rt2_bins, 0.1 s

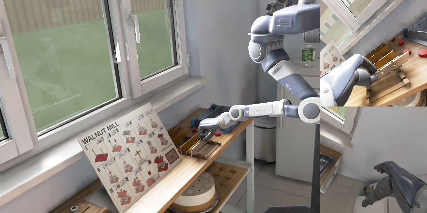R 460 -374 422, 0 0 -100, 100 0 0, 96, tips 15 -12 123, 21 106 124, 4 106 125, -13 107 122, -28 104 102. L 325 317 64, 33 8 -94, -91 -23 -34, 0, tips 15 -41 124, 23 -55 125, 6 -55 125, -10 -41 58, -21 -39 53. Base. Camera -590 1290 706, 74 -59 -33, -65 -75 -10

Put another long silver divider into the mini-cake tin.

0 128 128 128 128 128 128 0 128 128 128 128 128 128 128 128 128 128 128 128 128 128 128 130 124 137 128 129 129 255 128 128 128 128 128 128 128 128 128 128 128 128 128 128 128 128 128 128
